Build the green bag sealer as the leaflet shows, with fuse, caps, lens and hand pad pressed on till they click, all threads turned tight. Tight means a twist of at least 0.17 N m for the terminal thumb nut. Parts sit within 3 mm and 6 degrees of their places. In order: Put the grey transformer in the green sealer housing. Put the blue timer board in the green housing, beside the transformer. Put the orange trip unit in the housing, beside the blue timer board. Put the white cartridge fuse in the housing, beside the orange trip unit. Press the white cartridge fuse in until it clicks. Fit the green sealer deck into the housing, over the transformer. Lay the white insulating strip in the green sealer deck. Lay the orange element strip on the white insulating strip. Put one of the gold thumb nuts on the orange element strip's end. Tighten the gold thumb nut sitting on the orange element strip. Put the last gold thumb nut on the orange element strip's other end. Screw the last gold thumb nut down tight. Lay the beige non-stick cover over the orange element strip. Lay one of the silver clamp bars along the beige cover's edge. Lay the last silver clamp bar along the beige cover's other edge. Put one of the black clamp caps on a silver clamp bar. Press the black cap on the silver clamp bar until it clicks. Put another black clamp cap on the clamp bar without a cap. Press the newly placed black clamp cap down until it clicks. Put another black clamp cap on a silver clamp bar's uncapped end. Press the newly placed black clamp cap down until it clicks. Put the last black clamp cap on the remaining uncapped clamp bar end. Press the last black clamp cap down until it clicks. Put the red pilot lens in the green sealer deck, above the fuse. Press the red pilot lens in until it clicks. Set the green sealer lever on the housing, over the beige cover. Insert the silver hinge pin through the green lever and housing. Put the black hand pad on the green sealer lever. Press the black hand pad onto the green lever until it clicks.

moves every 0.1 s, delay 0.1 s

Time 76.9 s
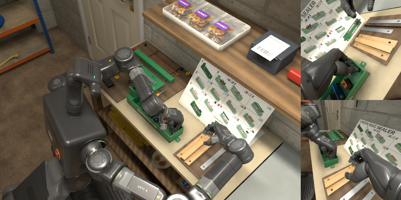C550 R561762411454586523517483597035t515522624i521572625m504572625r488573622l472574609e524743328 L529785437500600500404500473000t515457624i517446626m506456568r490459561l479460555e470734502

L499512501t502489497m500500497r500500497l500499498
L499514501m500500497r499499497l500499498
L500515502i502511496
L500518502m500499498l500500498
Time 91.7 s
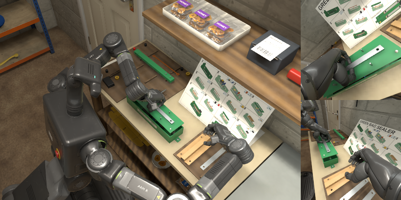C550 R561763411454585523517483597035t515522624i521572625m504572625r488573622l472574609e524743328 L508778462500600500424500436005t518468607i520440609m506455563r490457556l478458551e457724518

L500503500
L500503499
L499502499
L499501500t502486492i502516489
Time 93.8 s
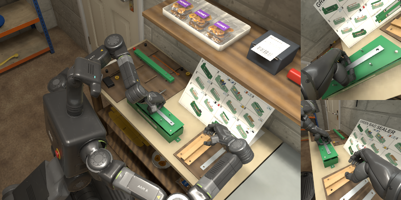C550 R561763411454585523517483597035t515522624i521572625m504572625r488573622l472574609e524743328 L508781461503600499424501435006t518468607i518440609m506455563r490457556l478458551e457727519

L498503500500500500500
L498504501
L498504501
L499503500
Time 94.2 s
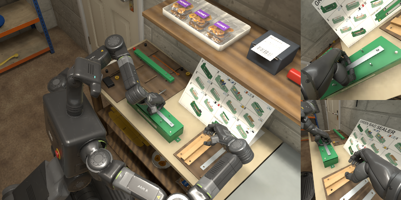C550 R561763411454585523517483597035t515522624i521572625m504572625r488573622l472574609e524743328 L508783461502600499424501435006t518468607i518440609m506455563r490457556l478458551e458728519

L499503500
L499504500e501500499
L499504500
L498504500
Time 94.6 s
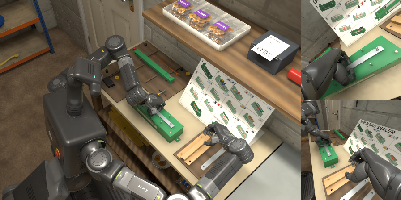C550 R561763411454585523517483597035t515522624i521572625m504572625r488573622l472574609e524743328 L508786461502600499424501435006t518468607i518440609m506455563r490457556l478458551e458729519

L498502500
L498502501
hold
L499498500
hold
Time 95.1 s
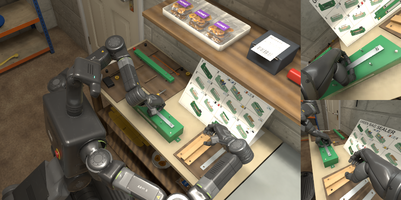C550 R561763411454585523517483597035t515522624i521572625m504572625r488573622l472574609e524743328 L508786461503600499424501435006t518468607i518440608m506455563r490457556l478458551e458729519

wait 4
L498499501
L498500501
L499501500
L499501500
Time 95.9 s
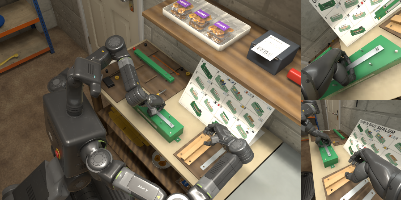C550 R561763411454585523517483597035t515522624i521572625m504572625r488573622l472574609e524743328 L508786461503600499424501435006t518468607i518440608m506455563r490457556l478458551e458729519

hold
hold
L499498500
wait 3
L499499500t501490495i502512493
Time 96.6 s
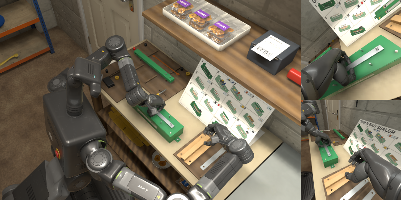C550 R561763411453585523517483597035t515522624i521572625m504572625r488573622l472574609e524743328 L508786461502600499424501435006t518468607i518440608m506455563r490457556l478458551e458729518

Lt500497499i500504498
Lt500501500i500499500
Lt500502500
Lt500503500i500498500
Lt500503500i500497500
Lt500506500i500493499m500501502r500501502l500501501
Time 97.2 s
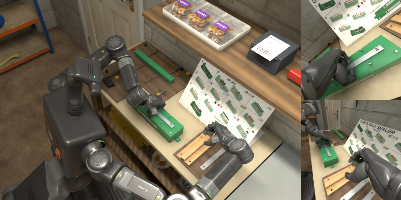C550 R561763411454585523517483597035t515522624i521572625m504572625r488573622l472574609e524743328 L508786461503600499424501435009t518471607i518439609m506455563r490457556l478458551e458729518

Li499492499m500501506r500502504l501502503
Lt499503499i499495499r500503505l501502506
Li499498500m500500506r500501506l500501504
Lm500500506
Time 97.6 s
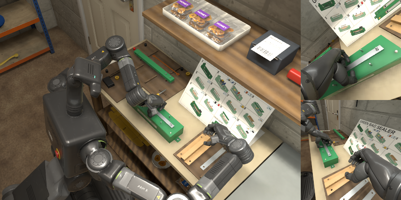C550 R561763411454585523517483597035t515522624i521572625m504572625r488573622l472574609e524743328 L508786461502600499424501435018t517476607i517431607m506456568r490459560l479460555e458729518

L498496501r500499503l500500502
L498493501m500500503r500500502
L499491501r500500502
L499492500l501500501
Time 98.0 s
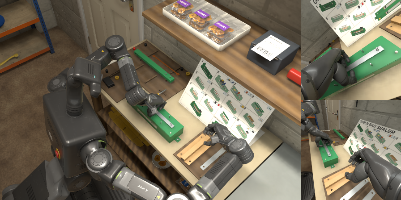C550 R561763411454585523517483597035t515522624i521572625m504572625r488573622l472574609e524743328 L508785461502600499424501435018t517476606i517430608m506456573r490459564l478460558e458729519

Lr500501501
Ll500500501
Ll500501501
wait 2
L496497504500499500500t500499500
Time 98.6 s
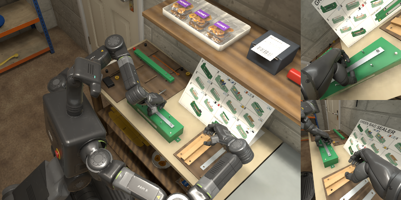C550 R561763411454585523517483597035t515522624i521572625m504572625r488573622l472574609e524743328 L508784461502600499424501435018t517476606i517430608m506456574r490460566l478461559e458728518

L492494510500496500500
L485489522500491500500e486490512
L476485534500486500500e475477517
L470480544500482500500e465464518
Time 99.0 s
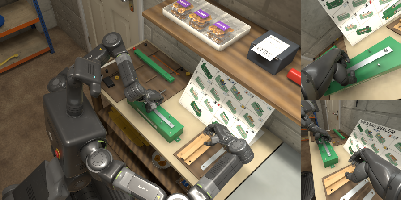C550 R561763411453585523517483597035t515522624i521572625m504572625r488573622l472574609e524743328 L506782465502600499428501431017t517475606i517430608m506456574r490460566l478461559e455726521

L466478548500480500500e456460519
L465478550500479501500e453466518
L464479551500479501500e450472517
L464483552500478501500e450481517
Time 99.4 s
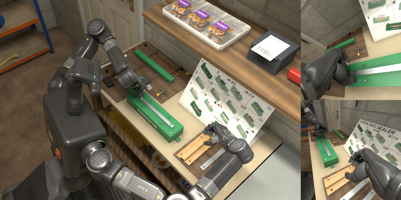C550 R561763411454585523517483597035t515522624i521572625m504572625r488573622l472574609e524743328 L491773486503600500452501412017t517475606i517430608m506456574r490460566l478461559e438712529

L464486552500478501500e450486515
L464490553500478501500e450492514
L463494553501479501500e451501515
L463498554501479501500e454513516
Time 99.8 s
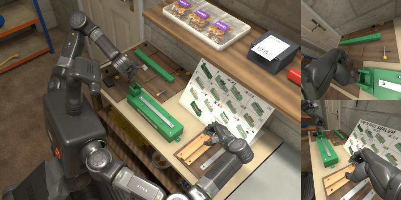C550 R561763411454585523517483597035t515522624i521572625m504572625r488573622l472574609e524743328 L479768505502600500477500403017t517475606i517430608m506456574r490460566l478461559e417706536

L463502554501478500500e456520516
L463505554500478500500e456523514
L463509553500479500500e459524510
L463513553500479501500
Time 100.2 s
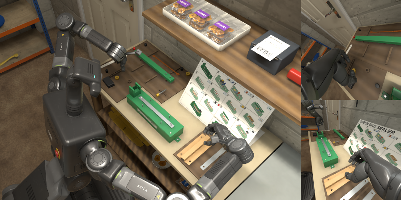C550 R561763411454585523517483597035t515522624i521572625m504572625r488573622l472574609e524743328 L462769529502600500510500401017t517475606i517430608m506456574r490460566l478461559e398713542

L465516552501479501500
L465519551501478501500
L466520550501478500500
L468519546501481500500
